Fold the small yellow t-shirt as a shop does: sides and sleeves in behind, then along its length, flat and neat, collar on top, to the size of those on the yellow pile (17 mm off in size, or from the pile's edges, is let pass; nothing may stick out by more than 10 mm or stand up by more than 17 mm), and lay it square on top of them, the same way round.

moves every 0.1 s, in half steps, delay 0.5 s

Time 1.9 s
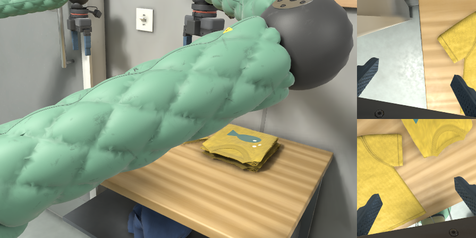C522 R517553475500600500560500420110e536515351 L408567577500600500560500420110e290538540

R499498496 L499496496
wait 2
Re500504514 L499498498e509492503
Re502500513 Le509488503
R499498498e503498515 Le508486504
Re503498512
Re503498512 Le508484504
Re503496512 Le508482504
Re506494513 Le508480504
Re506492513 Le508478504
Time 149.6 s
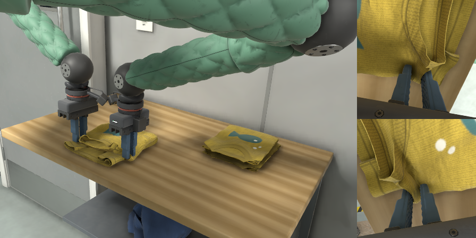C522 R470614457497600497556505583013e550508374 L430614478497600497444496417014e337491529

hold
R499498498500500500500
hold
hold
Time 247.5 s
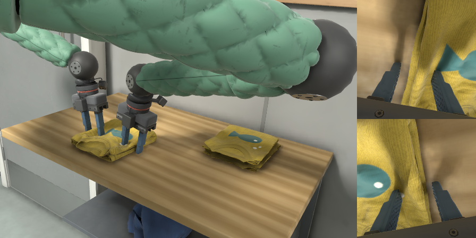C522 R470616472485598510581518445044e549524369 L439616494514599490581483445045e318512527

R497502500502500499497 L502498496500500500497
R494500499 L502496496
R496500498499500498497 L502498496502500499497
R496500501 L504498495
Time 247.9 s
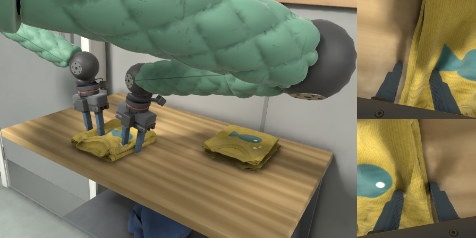C522 R470615473485598510581518445039e549524369 L439616493514599490581483445039e319512527

R496502501499500498497 L502498496500500500497
R496500501 L503498498
R496500501500500500497 L503498498500500500497
L504498495
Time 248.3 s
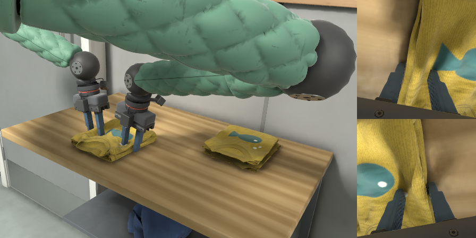C522 R469615473485598510581518445033e548524370 L440616493515598490581483445033e319512527

R494502499500500500497 L502498496500500500497
L502498496
R496502501500500497497 L502498496501500502497
R496500501 L504498495e518498501
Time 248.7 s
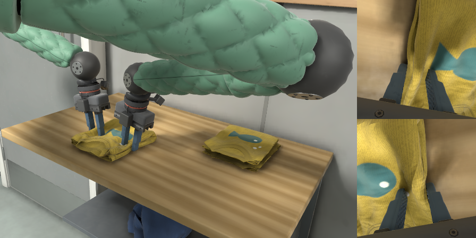C522 R469615473485598510581518445028e548524371 L441616492515598490581482445027e320513527

R494500499499500498497 L502498496500500500497
R496502501 L502498496
R496502501500500500497 L502498496500500500497
hold
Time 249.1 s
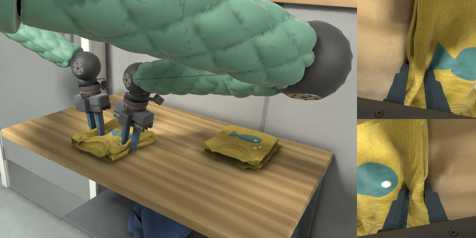C522 R468615474485598510581518445022e548524371 L441616492514598490581483445021e321513527

R496502498500500500497 L502498496500500500497
R496502501
R496502501500500500497 L502500496500500500497
hold
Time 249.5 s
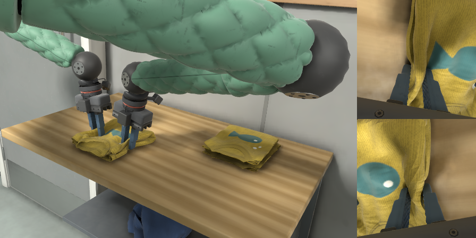C522 R467615474485598510581518445017e548524372 L442615491514598490581483445016e322512527

R497502500500500500497 L500500497500500500497
hold
R499502498499500498497
hold
